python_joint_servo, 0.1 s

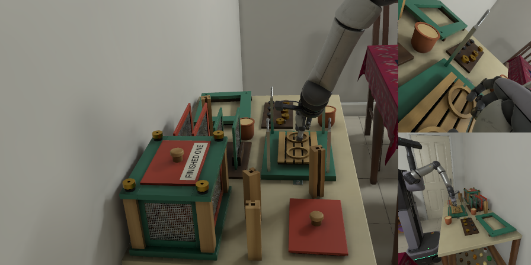R joints 122 -16 -12 106 -59 -23 158, 479 -256 64, 18 0 -98, 1 -100 0, 30, tips 13 10 91, 13 69 92, 5 36 62, -8 34 55. Torso joints 780. Base. Camera 493 913 661, 20 -88 -44, -98 -18 -9
arm.servo_j([2.132, -0.286, -0.207, 1.855, -1.035, -0.399, 2.753])
arm.gripper.move(0.030)
arm.move_thumb(0.013, 0.010, 0.091)
arm.move_index(0.013, 0.069, 0.092)
arm.move_middle(0.005, 0.036, 0.062)
arm.move_ring(-0.008, 0.034, 0.055)
torso.move(0.780)
base.move(0.000, 0.000, 0.000)

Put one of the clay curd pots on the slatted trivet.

arm.servo_j([2.150, -0.281, -0.201, 1.865, -1.030, -0.404, 2.741])
arm.gripper.move(0.031)
arm.move_thumb(0.013, 0.009, 0.091)
